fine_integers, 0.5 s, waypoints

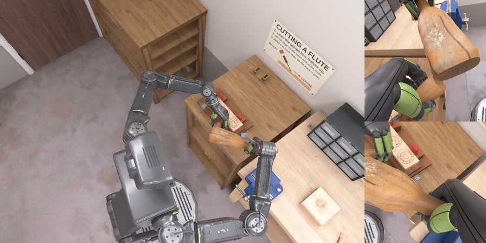R 516 8 1030, -39 -2 -92, 73 60 -32, 0, tips 14 46 120, 21 50 124, 3 44 121, -12 46 118, -27 55 108. L 454 198 978, -28 -29 -92, -67 74 -2, 32, tips 14 -23 124, 21 -70 125, 4 -69 125, -13 -65 121, -27 -66 109. Base. Camera 95 -264 2278, 14 39 -91, 93 -38 -2
51618,804,103008,-12401,-24908,2788,0,1405,4553,12025,2092,4973,12403,345,4419,12092,-1190,4627,11823,-2746,5502,10816,45360,19827,97786,9905,-25689,2377,3210,1362,-2265,12404,2074,-7035,12529,406,-6914,12504,-1286,-6506,12142,-2734,-6612,10892,0,0,0

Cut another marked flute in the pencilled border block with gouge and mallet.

46455,-4605,107647,-9289,-25227,3239,0,2127,7776,10053,1787,1588,10132,542,3885,11720,-1190,4632,11823,-2705,5509,10818,45088,19491,97980,9880,-25689,2396,1695,1880,-5984,10993,2036,-4959,11940,389,-5878,12102,-1195,-6015,12039,-2724,-6605,10892,14,16,-2
